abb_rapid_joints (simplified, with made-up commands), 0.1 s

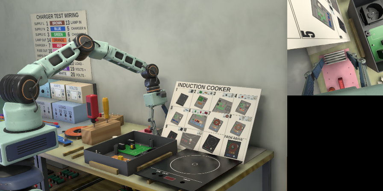R joints -12 68 -35 61 23 58 78, 668 -116 43, -2 -22 -97, -100 7 0, 90. Torso joints 377. Base. Camera -723 -1324 613, 71 67 -21, 67 -74 -7
MoveAbsJ [-12.0,67.8,-35.1,61.3,23.0,57.6,78.0], v10, fine, tool0;
g_MoveTo 89.9;
Set_torso [377.5];
Set_base [0.0,0.0,0.0];

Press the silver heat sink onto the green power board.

MoveAbsJ [-12.0,67.8,-35.1,61.4,23.1,57.5,77.9], v10, fine, tool0;
